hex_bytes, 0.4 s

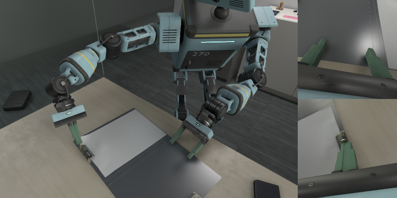R -252 581 488, 34 77 -54, -85 0 -52, 0. L 126 629 494, -67 50 -55, -64 0 77, 80. Camera 645, 0 62 78, 100 0 0

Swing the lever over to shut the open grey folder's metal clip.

8937B79B3800800800FFF8007FF800800800800458
